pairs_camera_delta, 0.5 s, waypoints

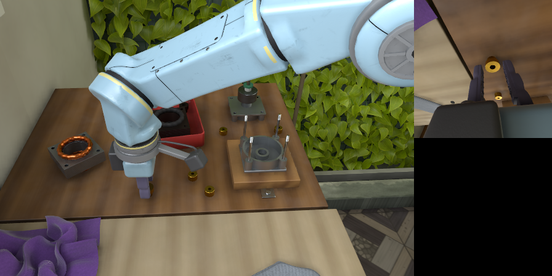R -104 86 580, 0 77 63, -2 -63 77, 29. Camera 463, 1 -77 -63

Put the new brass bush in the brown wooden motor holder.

position x=+0 y=+0 z=+6
